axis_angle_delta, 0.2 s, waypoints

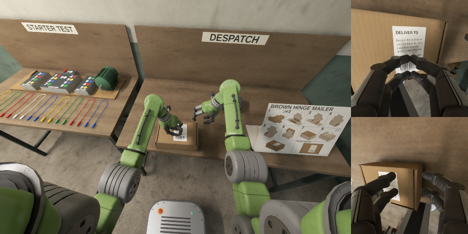R 568 -115 952, 8 36 -93, -3 -93 -36, 49, tips 18 -33 146, 18 32 147, -18 32 147, -18 -32 147. L 494 13 918, 3 -40 -92, -3 -92 40, 0, tips 18 7 146, 18 -6 145, -18 -4 146, -18 9 146. Base. Camera 109 3 1559, 60 3 -80, 5 -100 0

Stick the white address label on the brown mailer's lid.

right position: -1.4 -3.6 2.7; rotation: -0.81 -0.56 -0.16 9.5; gripper: 4.8; thumb: 0.0 0.1 0.0; index: 0.0 0.0 0.0; middle: 0.0 0.0 0.0; ring: 0.0 0.0 0.1
left position: -4.9 0.1 0.1; rotation: -0.13 -0.92 0.37 2.7; thumb: 0.0 -0.3 -0.1; index: 0.0 0.3 -0.2; middle: 0.0 0.4 -0.1; ring: 0.0 -0.4 -0.2
base: 0.0 0.0 0.0
